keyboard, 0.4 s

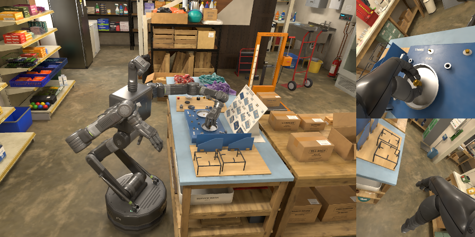R -118 720 1003, 0 100 0, 97 0 -26, 96, tips 15 -12 123, 21 106 124, 4 106 125, -13 107 122, -28 104 102. L 252 890 1490, 0 100 1, 62 -1 78, 15, tips 16 -32 123, 23 -62 124, 5 -63 125, -9 -41 58, -22 -41 53. Base. Camera 962, 2 49 87, 100 -3 0

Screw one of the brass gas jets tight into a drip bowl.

R> w1 L> a1 w1 q42 z2 thumb 0 2 0 middle 0 -1 0 ring 0 0 2 little 0 1 1
